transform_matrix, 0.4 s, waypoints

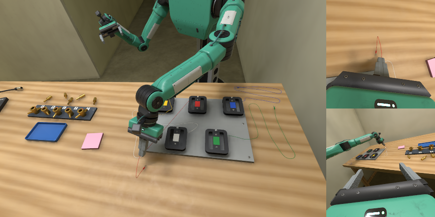R 573 -229 185, 39 91 -16, 90 -41 -14, 110. L 913 423 58, 50 11 -86, 33 -94 7, 0. Camera 1005 724 586, -40 -55 -74, -71 70 -13
right matrix: 0.194 0.901 0.389 0.573 0.085 -0.410 0.908 -0.229 0.977 -0.143 -0.156 0.185; gripper: 0.110
left matrix: 0.801 0.332 0.499 0.913 0.322 -0.940 0.108 0.423 0.505 0.074 -0.860 0.058; gripper: 0.000

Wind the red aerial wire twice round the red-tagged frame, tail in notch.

right matrix: 0.195 0.900 0.389 0.575 0.085 -0.411 0.908 -0.229 0.977 -0.144 -0.156 0.184
left matrix: 0.728 0.454 0.514 0.903 0.446 -0.883 0.148 0.491 0.521 0.122 -0.845 0.059; gripper: 0.001
